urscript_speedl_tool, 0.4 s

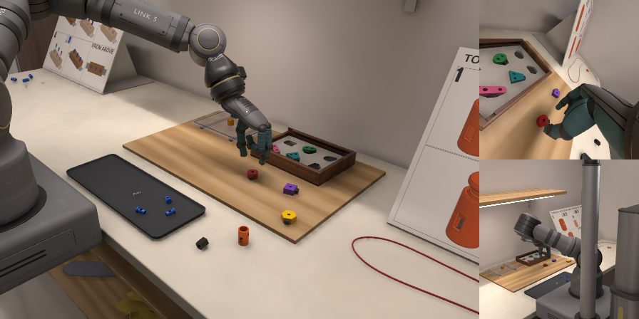R 28 349 677, 0 100 0, 72 0 -69, 20, tips 13 16 104, 13 62 105, 5 36 62. Base. Camera 1165, 0 47 88, 100 -1 0

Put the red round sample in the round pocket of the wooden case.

speedl(in_tool([0.000, -0.001, 0.061, 0.00, 0.00, 0.00]), a=5)
rq_move(192)
set_thumb([0.000, 0.000, 0.000])
set_index([0.000, 0.000, 0.000])
set_middle([0.000, 0.000, 0.000])
set_base([0.000, 0.000, 0.000])
